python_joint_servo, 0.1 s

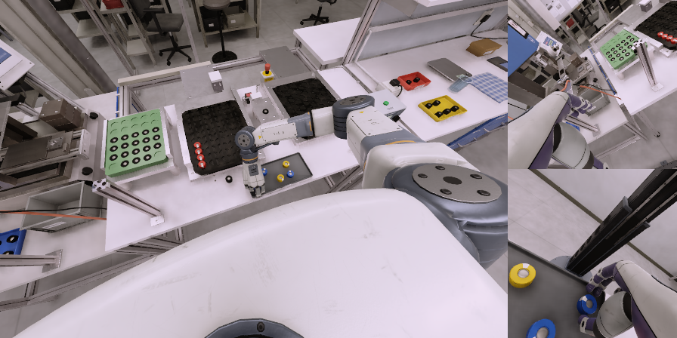R joints 60 36 -97 93 -82 82 64, 358 -147 875, 0 0 -100, -98 17 0, 37, tips 15 21 124, 23 72 125, 6 73 125, -10 40 66, -21 39 60. L joints 136 15 72 132 73 95 31, 163 495 1257, 0 0 -100, -100 0 0, 96, tips 15 12 123, 21 -106 124, 4 -106 125, -13 -107 122, -28 -104 102. Torso joints 844. Base. Head -23 62. Camera 109 -25 1537, 43 -19 -88, -39 -92 0
right.servo_j([1.044, 0.620, -1.687, 1.615, -1.425, 1.430, 1.122])
right.gripper.move(0.037)
right.move_thumb(0.015, 0.021, 0.124)
right.move_index(0.023, 0.072, 0.125)
right.move_middle(0.006, 0.073, 0.125)
right.move_ring(-0.010, 0.040, 0.066)
right.move_little(-0.021, 0.039, 0.060)
left.servo_j([2.375, 0.260, 1.262, 2.305, 1.277, 1.663, 0.540])
left.gripper.move(0.096)
left.move_thumb(0.015, 0.012, 0.123)
left.move_index(0.021, -0.106, 0.124)
left.move_middle(0.004, -0.106, 0.125)
left.move_ring(-0.013, -0.107, 0.122)
left.move_little(-0.028, -0.104, 0.102)
torso.move(0.844)
base.move(0.000, 0.000, 0.000)
head.move(-0.404, 1.078)

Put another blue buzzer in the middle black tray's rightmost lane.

right.gripper.move(0.028)
right.move_thumb(0.015, 0.026, 0.124)
right.move_index(0.023, 0.067, 0.125)
right.move_middle(0.006, 0.068, 0.125)
head.move(-0.401, 1.077)
